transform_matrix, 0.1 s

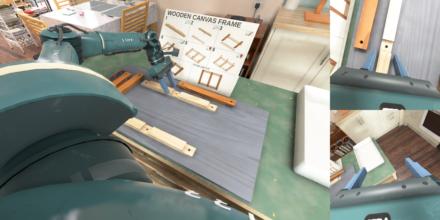R 376 -346 1287, 76 3 -65, -1 -100 -6, 110. L 453 481 903, 15 -44 -88, -94 -34 1, 46. Base. Head 51 46. Camera 80 62 1337, 44 54 -72, 77 -64 0
right matrix: 0.646 -0.010 0.763 0.376 -0.050 -0.998 0.030 -0.346 0.762 -0.058 -0.645 1.287; gripper: 0.110
left matrix: 0.303 -0.940 0.154 0.453 -0.829 -0.340 -0.445 0.481 0.470 0.007 -0.882 0.903; gripper: 0.046
base: 0.000 0.000 0.000
head: 0.882 0.799

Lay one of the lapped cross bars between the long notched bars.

right matrix: 0.646 -0.009 0.763 0.376 -0.050 -0.998 0.030 -0.346 0.761 -0.058 -0.646 1.287
left matrix: 0.302 -0.941 0.153 0.465 -0.828 -0.339 -0.446 0.467 0.471 0.008 -0.882 0.932
